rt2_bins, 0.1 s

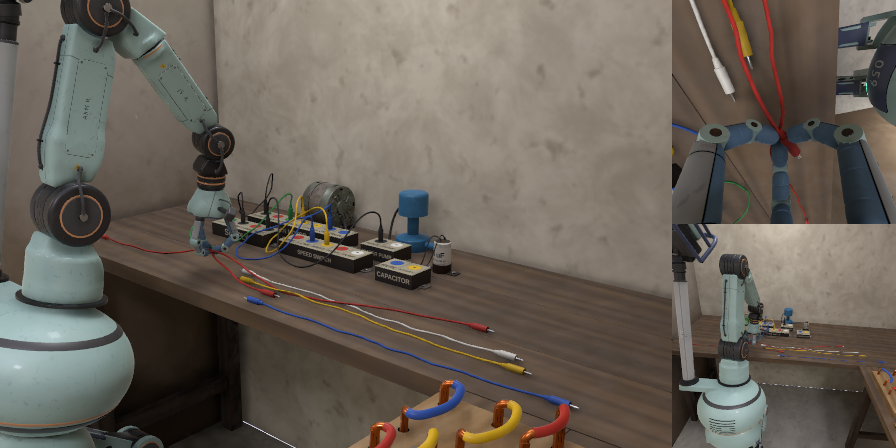R 263 -27 51, -4 10 -99, -74 66 9, 10, tips 0 -15 132, 12 5 134, -10 1 132. Base. Camera -760 -1315 560, 72 64 -26, 66 -75 -1

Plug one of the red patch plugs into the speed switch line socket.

0 138 125 141 122 133 129 255 128 128 128 128 128 128 128 128 128 128 128 128
